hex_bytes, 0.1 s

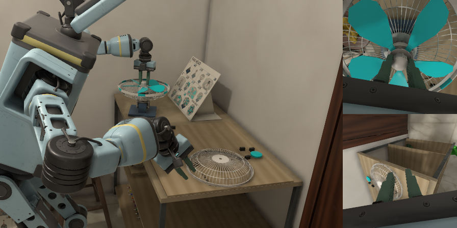R 92 580 964, 53 80 29, -68 60 -42, 23. L -111 576 1872, 0 100 1, 98 0 -21, 29. Base. Camera 754, 3 37 93, 100 -7 0

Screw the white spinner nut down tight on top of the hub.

800800800800800800C958008008008067FE949FFF800800800
